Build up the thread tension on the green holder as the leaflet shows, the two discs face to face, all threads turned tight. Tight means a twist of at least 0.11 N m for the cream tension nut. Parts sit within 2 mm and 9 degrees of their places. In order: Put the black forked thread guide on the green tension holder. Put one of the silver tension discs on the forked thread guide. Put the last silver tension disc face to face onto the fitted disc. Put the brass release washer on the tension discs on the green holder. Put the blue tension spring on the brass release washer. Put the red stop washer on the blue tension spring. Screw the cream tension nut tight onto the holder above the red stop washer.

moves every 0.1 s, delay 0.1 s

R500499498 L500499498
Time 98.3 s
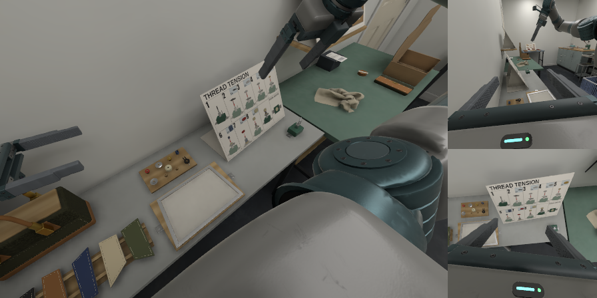C553 R545563368476590536590505544128e640529326 L418584319586507550551488415128e378622214

R500497498 L500498498
R500493499e499495502 L500493498e500494501
R500486499e499488502 L500487499e500487501
R500479499e499480502 L500479499e500480501
R500473498e498478504 L500474498e499475502
R500469498e497478506 L500469498e498473502
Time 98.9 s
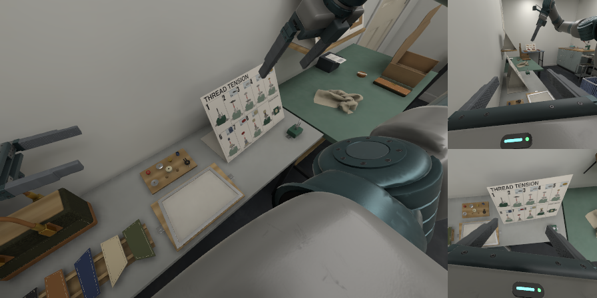C553 R545563368476590536590506544128e640529326 L418583319586507550551488415128e378622214

R500471498e498478505 L500470498e499473502
R500472498e498476504 L500471499e499473502
R500473498e499475503 L500473499e500474501
R500473498e499475502 L500473498e500474501
R500473498e499476502 L499473498e500475501
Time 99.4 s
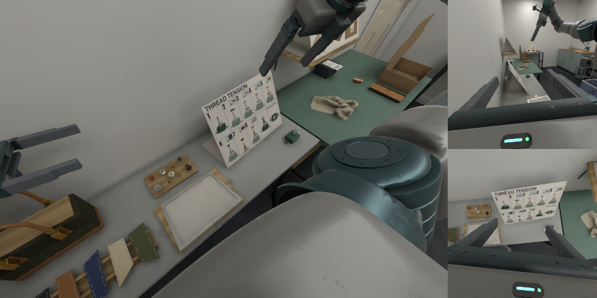C553 R545562368476590536590506544128e639529327 L418582319586507550551488415128e377621214

R500474498e499476502 L499475498e500476501
R500476498e499477502 L500476498e501476501
R500475498e499476502 L500475498e501475501
R500474498e499475502 L500474498e501474500
R500473498e499474502 L500473499e500473501
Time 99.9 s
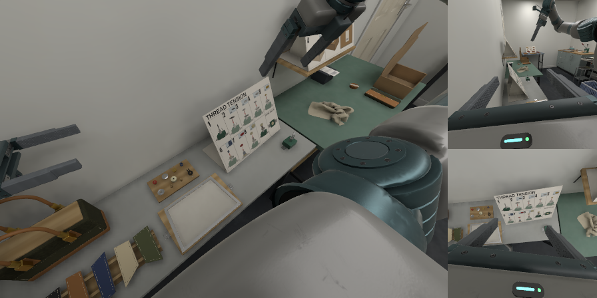C553 R545562368476590536590506544128e639529327 L418582318586507550551488415128e378621214

R500472498e499474502 L500473499e500473501
R500473498e499474502 L500473498e500474501
R500473498e499475502 L500474498e500474501
R500476498e500475501 L500476498e501476500
R500481498e501476499 L500481498e502478499
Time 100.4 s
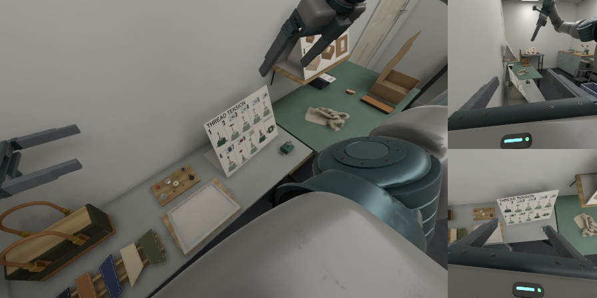C553 R545562368476590536590506544128e639529327 L418582318586507550551488415128e378621214

R500488498e501483499 L500488498e502486499
Re501493500
hold
hold
hold
